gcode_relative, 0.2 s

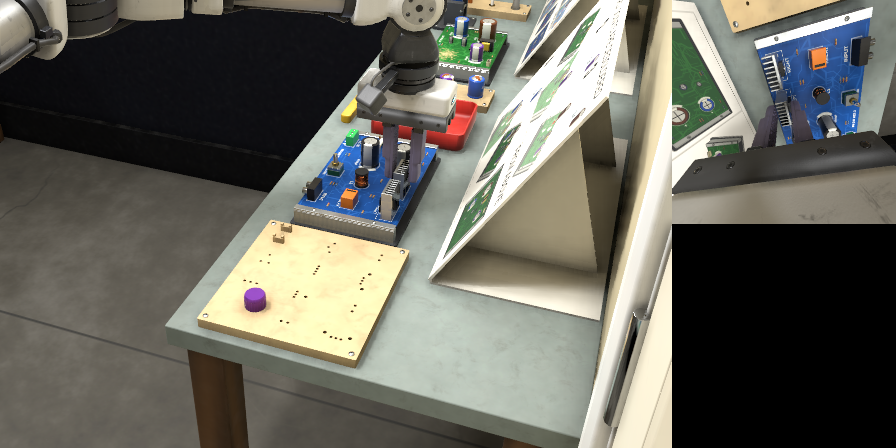R 861 33 59, 0 0 -100, -49 87 0, 20. Base. Camera 217 -598 612, 53 62 -58, 77 -64 1

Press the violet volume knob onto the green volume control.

G91 G1 X0.0 Y0.0 Z3.9 A0.0 B0.0 C0.0 S27.2
